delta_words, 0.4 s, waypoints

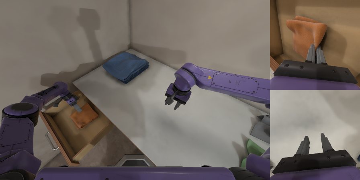R 194 466 272, 0 100 0, -83 0 56, 40. L -433 712 364, 38 86 -35, -64 51 57, 8. Base. Head 0 52. Camera 1428, 0 78 62, 100 0 0

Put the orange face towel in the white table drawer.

R right 0 L left 3 down 1 away 2 tipright 1 close 3 B500500500 E500500
